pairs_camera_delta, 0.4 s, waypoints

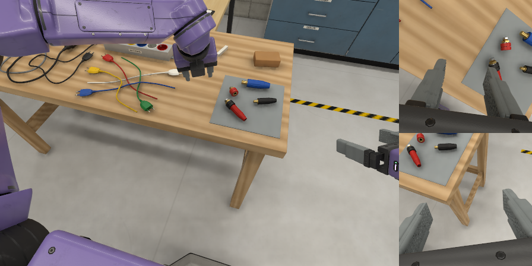R 353 18 471, -16 -25 96, 97 -20 11, 94. L -3 -165 604, 7 16 99, 99 -16 -4, 51. Camera 573, 0 -58 -81

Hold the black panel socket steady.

R: position x=+0 y=+0 z=+0 rotation rx=+0.0 ry=-0.1 rz=+0.0 | L: position x=+90 y=+1 z=+36 rotation rx=-7.6 ry=-20.2 rz=-20.2
